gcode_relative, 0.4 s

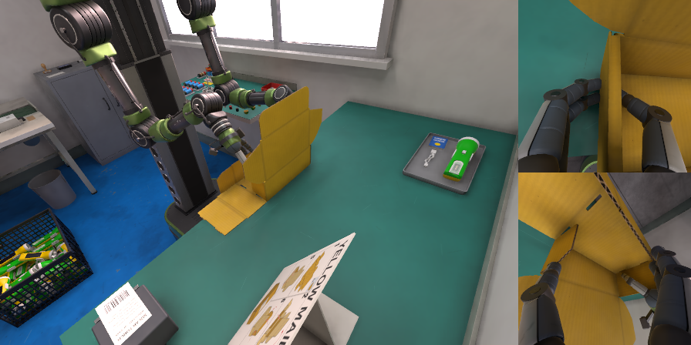R 566 -61 94, 27 36 -89, -80 60 0, 126, tips 0 -74 145, 12 73 147, -12 73 146. L 631 136 30, 63 -12 -77, -9 -99 8, 12, tips 0 17 143, 12 -11 144, -12 -11 144. Base. Camera 1082 -510 602, -57 53 -63, 74 66 -12

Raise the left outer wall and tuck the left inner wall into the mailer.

T1 G91 G1 X0.0 Y0.0 Z0.0 A0.0 B0.0 C0.0 S114.2
T2 G91 G1 X-0.6 Y0.4 Z-1.4 A3.8 B0.0 C3.1 S0.3
T2 M100 (thumb) 0.0 -3.7 -1.5
T2 M100 (index) 0.0 5.2 -0.4
T2 M100 (middle) 0.0 5.0 -0.3
